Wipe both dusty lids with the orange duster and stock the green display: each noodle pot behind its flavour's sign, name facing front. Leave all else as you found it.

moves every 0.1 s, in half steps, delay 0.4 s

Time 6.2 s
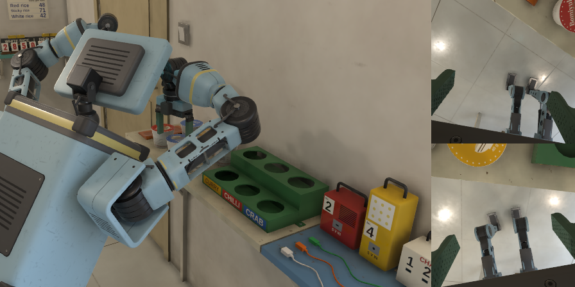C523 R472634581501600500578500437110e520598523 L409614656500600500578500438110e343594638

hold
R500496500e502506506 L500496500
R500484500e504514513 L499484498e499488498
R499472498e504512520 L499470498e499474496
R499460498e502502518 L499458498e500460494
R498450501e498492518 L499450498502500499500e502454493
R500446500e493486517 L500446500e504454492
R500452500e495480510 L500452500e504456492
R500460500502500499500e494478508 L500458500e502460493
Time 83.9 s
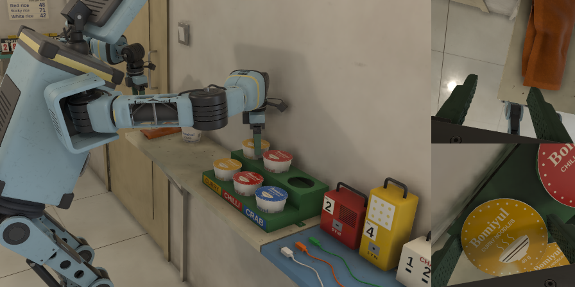C523 R540644591509600500494500400100e499591523 L428647701509599505553500415060e355590733

R470446548499492498500
R449458581499488498500
R438478597499488498500
R434494605501486497503e503482571
R432500605501486497500
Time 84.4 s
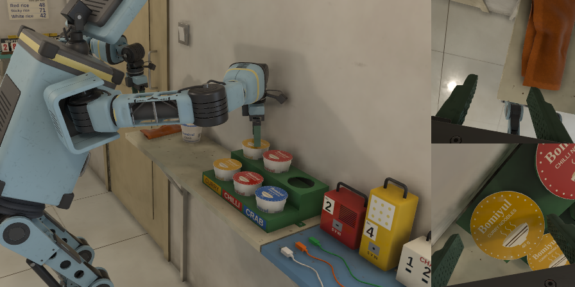C523 R539636593509600500495500400100e499589524 L428647701509599506553500415060e355590733

R432500605499486498500
R432502605499486498500
R432500605501486497500
R432500605501488497500
R432500605501486497500
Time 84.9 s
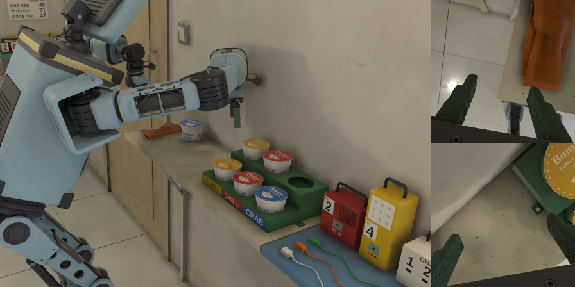C523 R523632617511599501507500400100e500583542 L428647701509599506553500415060e355590733

R430500606501486497500e467494598
R432502605501486497500e457494597
R432510605501486497500
R436530598501486497503
R448562579501486497500
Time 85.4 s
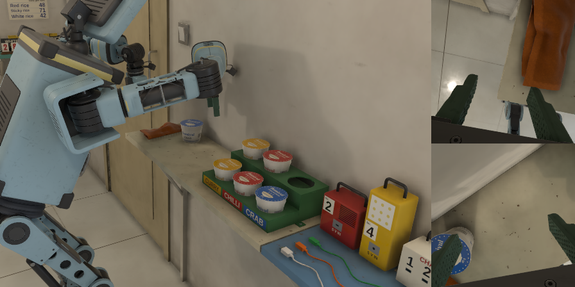C523 R503632649514599502521499402103e495583568 L428647701509599506553500415060e355590733

R465580554503488497500
R484580527502490499500
R496558508502494499500
R498530501
hold
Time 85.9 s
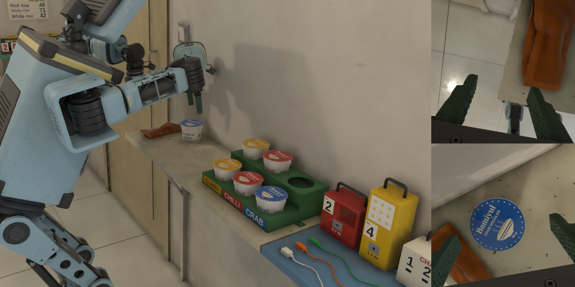C523 R486641674515599504533499406106e483586593 L428647701509599505553500415060e355590733

R500500500
hold
R502502499
R501506497
R501510497500498500500
R501510497500498500497
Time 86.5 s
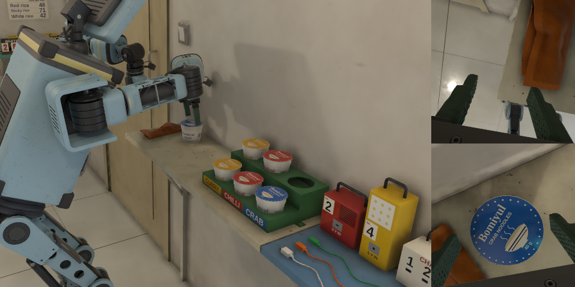C523 R485651676516599506537500407106e482593596 L428647701509599505553500415060e355590733

R501510497
R502510499
R500512500500500500497
R500512500
R500512500500500500497
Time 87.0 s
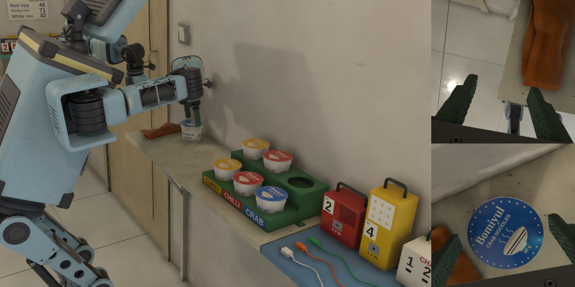C523 R485653675516599506538500407103e482594595 L428647701509599505553500415060e355590733

R500510500
R500510500500500500497
R500508500
R500504500500500500497
hold
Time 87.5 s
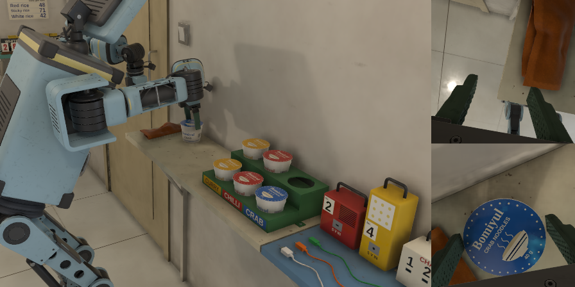C523 R485657675516599506538500407097e482596595 L428647701509599505553500415060e355590733

R500500500500500500497
hold
R500500500500500500497
hold
R500500500500500500497
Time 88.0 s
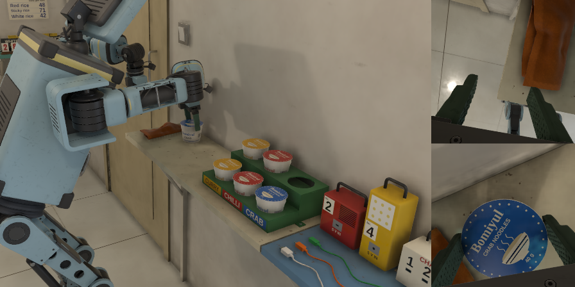C523 R485658675516599506538500407088e482596595 L428647701509599505553500415060e355590733

hold
R500500500500500500497
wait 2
R500474500
R500442500
R501410502500504500500
R502390499500510500500
R506382494500512500500
R513384483500512500500
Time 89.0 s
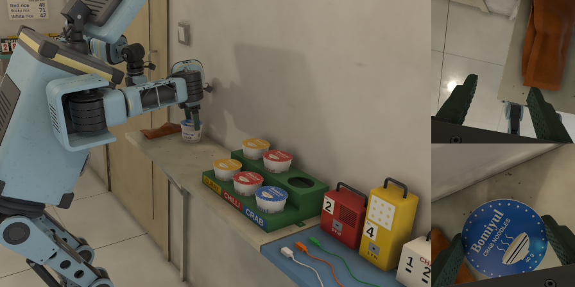C523 R485656675516599506538500407088e482595595 L428647701509599505553500415060e355590733

R528402457500510500500
R544426430500510500500
R560456410500512500500e543468416
R564484402500512500500
R567496397498510501500
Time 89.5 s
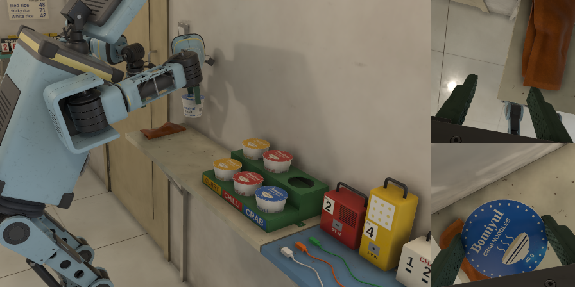C523 R486627674516599505530500405088e480581594 L428647701509599505553500415060e355590733

R566500395498510501500
R566500395500512500500
R565500398500512500500
R565500398498510501500
R565500398498510501500
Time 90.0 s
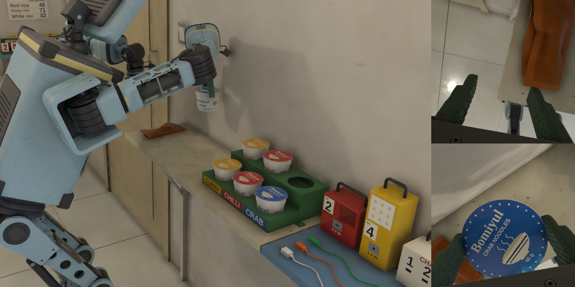C523 R500617653517599504521500402088e491575572 L428647701509599505553500415060e355590733

R567500397500512500500e505504416
R566500395500512500500
R565500398500510500500
R567500397498512501500
R566500395498512501500
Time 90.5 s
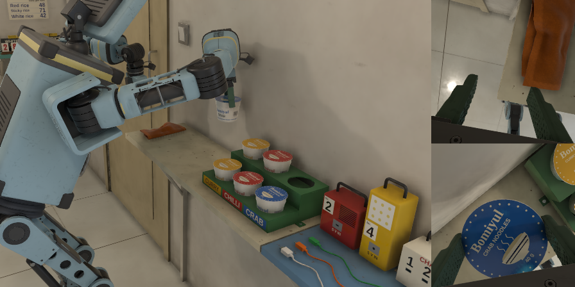C523 R518617625517599502511500401088e498577546 L428647701509599505553500415060e355590733

R565500398499510498500
R565500398499512498500
R565498398500512500500e487502454
R565498398500510500500
R565500398499510498500
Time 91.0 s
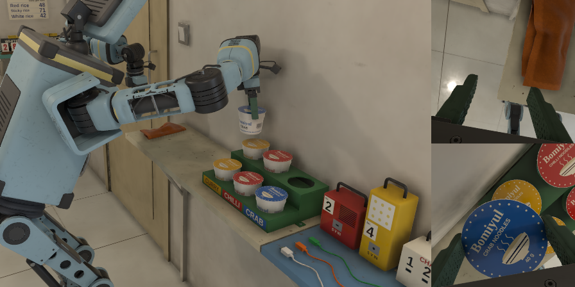C523 R538617593516599500499500400088e497580525 L428647701509599505553500415060e355590733

R566504395497512499500
R565510398498512501500
R558532409500512500500
R550556422499510498500
R531566449499508498500
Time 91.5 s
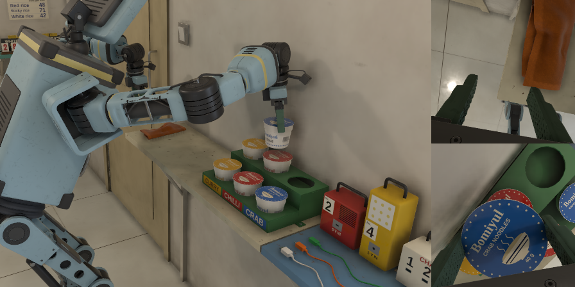C523 R555617566517599499489501401088e494583513 L428647701509599505553500415060e355590733

R514560478500506500500
R503534495
R500510500499502498500
R499500503
hold
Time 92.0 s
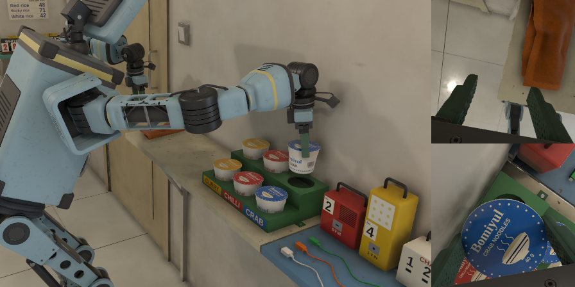C523 R570627543516599497480501402088e494588510 L428647701509599505553500415060e355590733

R500502500
R500512500498500501500
R500526500
R500536500
R500538500
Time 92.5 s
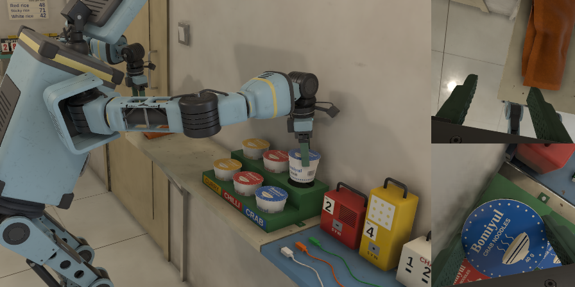C523 R570632543517599497478500403088e494590509 L428647701509599505553500415060e355590733

R500532500501500502500
R500528500
R498522501
R498514501
R500508500e500496500
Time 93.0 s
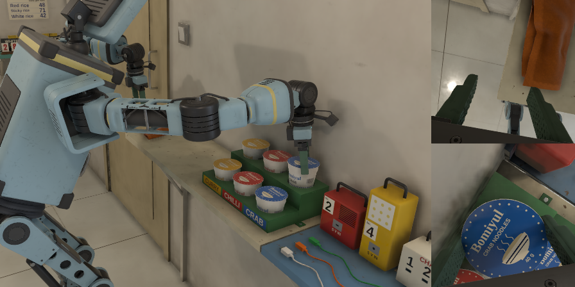C523 R570639543517599496478499403088e494593508 L428647701509599505553500415060e355590733

hold
hold
hold
R500502500500500500512
hold
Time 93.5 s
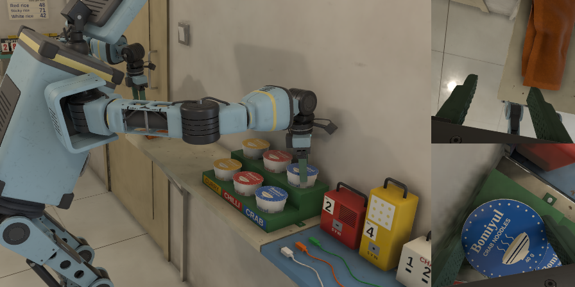C523 R570644543516599496478500403088e494594508 L428647701509599505553500415060e355590733

hold
hold
R499484498
R497458497
R473444484
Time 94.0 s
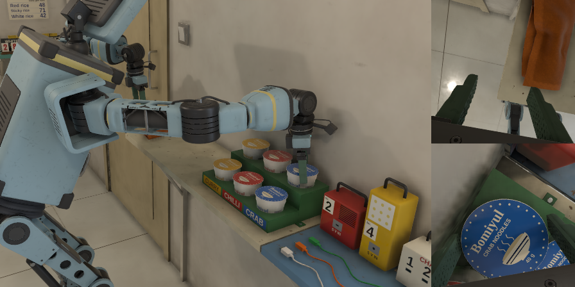C523 R570644543516599496478500403100e494594508 L428647701509599505553500415060e355590733

R436448460
R406464441
R393482433
R391494433
R394500435
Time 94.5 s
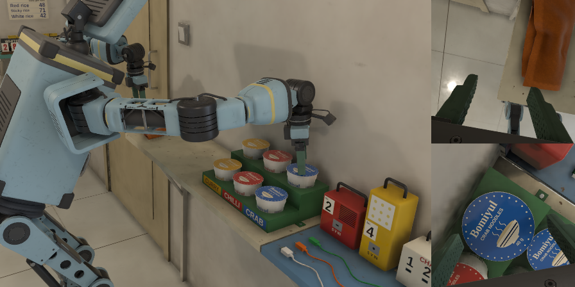C523 R566636540516599496478500402100e492592505 L428647701509599505553500415060e355590733

R404502442
R423504452
R450504470
R477502489
hold
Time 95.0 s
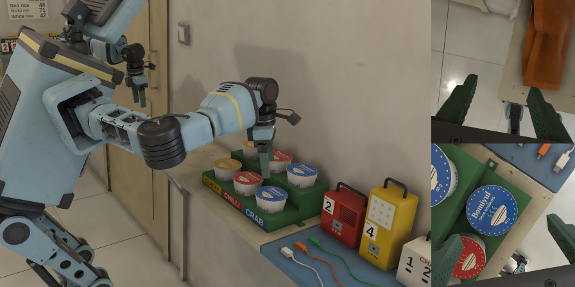C523 R538632523517598496478500403100e473597480 L428647701509599505553500415060e355590733

hold
hold
hold
hold
hold
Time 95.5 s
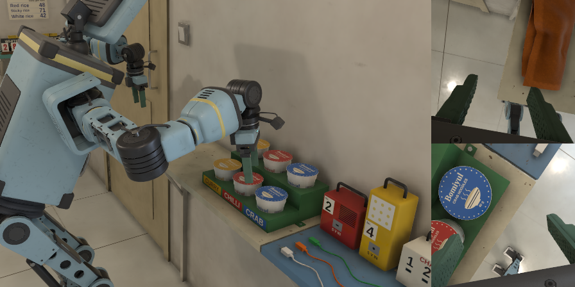C523 R529633518516599496478500402100e463601472 L428647701509599505553500415060e355590733

hold
hold
hold
hold
hold
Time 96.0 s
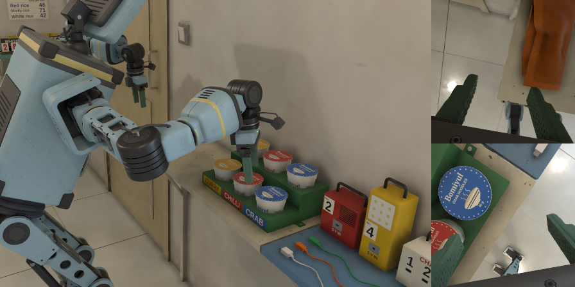C523 R529633518516599496478500403100e464601472 L428647701509599505553500415060e355590733

hold
hold
hold
hold
hold
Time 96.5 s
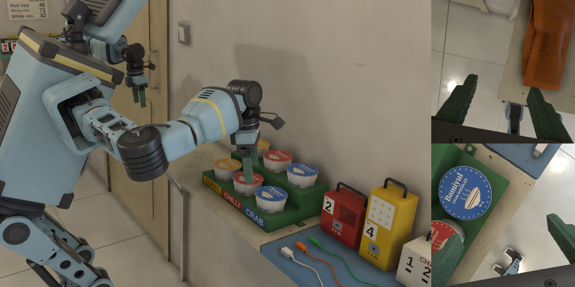C523 R529633518516599496478500403100e464601472 L428647701509599505553500415060e355590733

done
